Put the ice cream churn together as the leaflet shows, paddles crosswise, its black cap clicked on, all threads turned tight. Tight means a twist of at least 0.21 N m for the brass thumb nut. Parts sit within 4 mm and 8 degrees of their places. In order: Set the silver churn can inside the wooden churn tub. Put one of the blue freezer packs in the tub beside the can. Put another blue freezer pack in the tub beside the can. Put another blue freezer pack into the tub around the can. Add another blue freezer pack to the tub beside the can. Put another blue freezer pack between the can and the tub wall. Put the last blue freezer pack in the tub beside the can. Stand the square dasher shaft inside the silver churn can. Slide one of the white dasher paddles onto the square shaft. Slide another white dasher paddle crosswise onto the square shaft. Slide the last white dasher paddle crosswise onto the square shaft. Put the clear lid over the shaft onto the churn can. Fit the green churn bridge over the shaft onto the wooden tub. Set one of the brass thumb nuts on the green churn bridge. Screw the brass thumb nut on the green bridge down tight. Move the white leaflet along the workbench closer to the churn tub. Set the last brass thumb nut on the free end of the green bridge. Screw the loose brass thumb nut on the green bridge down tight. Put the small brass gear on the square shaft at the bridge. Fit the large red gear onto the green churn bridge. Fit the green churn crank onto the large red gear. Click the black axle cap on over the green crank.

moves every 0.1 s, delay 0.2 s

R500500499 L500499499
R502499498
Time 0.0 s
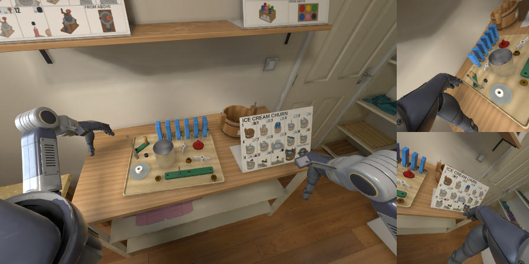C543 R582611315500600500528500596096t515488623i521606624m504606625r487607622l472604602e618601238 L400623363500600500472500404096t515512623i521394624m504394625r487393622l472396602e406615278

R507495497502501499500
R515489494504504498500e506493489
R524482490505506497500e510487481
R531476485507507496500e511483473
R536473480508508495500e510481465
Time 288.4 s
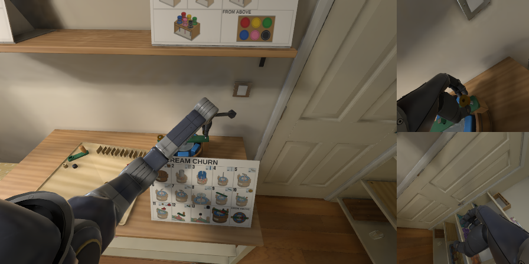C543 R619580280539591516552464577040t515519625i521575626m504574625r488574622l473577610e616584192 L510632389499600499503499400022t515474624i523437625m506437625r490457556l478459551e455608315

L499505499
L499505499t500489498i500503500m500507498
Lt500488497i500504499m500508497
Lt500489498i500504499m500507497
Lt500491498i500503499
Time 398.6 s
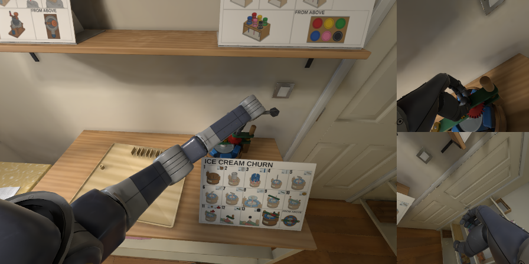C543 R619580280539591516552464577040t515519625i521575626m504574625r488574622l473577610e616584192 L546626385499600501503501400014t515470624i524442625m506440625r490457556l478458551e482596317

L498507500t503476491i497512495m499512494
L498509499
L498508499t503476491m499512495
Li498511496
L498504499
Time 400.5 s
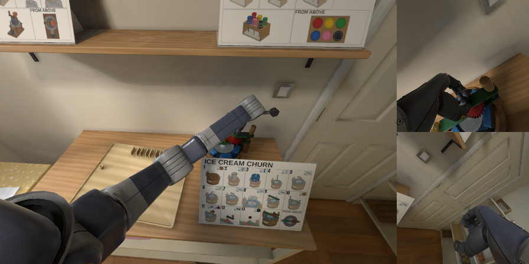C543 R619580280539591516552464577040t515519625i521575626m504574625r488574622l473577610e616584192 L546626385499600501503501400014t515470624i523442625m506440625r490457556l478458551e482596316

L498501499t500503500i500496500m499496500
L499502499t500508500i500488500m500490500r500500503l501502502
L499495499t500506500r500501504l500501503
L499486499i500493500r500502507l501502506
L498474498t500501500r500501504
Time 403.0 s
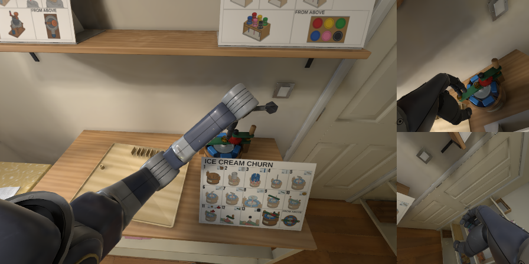C543 R619580280539591516552464577040t515519625i521575626m504574625r488574622l473577610e617584193 L529605361500600500503500400036t515479624i524428625m506428625r490460566l478461559e472603316

hold
hold
hold
hold
hold
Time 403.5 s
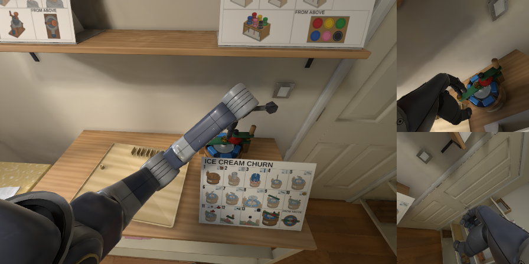C543 R619580280539591516552464577040t515519625i521575626m504574625r488574622l473577610e617584192 L529604361500600500503500400036t515479624i524428625m506428625r490460566l478461559e472603316

done
